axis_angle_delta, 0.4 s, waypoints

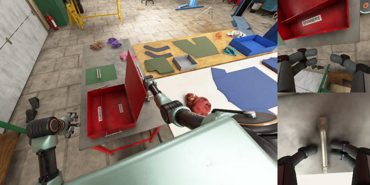R 568 -261 860, 0 0 -100, 100 -10 0, 26, tips 0 -22 130, 12 21 131, -12 21 131. L 441 266 1043, 37 0 -93, -87 34 -35, 27, tips 0 23 130, 12 -22 131, -12 -22 131. Base. Head -20 54. Camera 122 -25 1648, 54 -20 -81, -34 -94 0

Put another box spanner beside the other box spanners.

right position: 0.0 0.0 -0.2; rotation: 0.36 -0.32 0.88 0.1; gripper: 1.7; thumb: 0.0 0.5 0.0; index: 0.0 -0.5 0.0; middle: 0.0 -0.5 0.0
left position: 0.0 0.0 0.0; gripper: 2.8; thumb: 0.0 0.0 0.0; index: 0.0 0.0 0.0; middle: 0.0 0.0 0.0
base: 0.0 0.0 0.0
head: -0.1 0.0
